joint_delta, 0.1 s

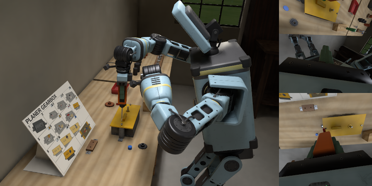R joints 125 -9 -95 64 -71 91 -116, 471 111 263, 1 1 -100, 13 -99 -1, 42. L joints 105 65 -67 136 117 -67 71, 317 135 291, 0 -64 -77, -2 -77 64, 0. Torso joints 476. Base. Camera 231 1200 815, 13 -89 -44, -99 -16 4

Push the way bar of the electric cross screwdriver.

R498502499503499498501490 B500500500
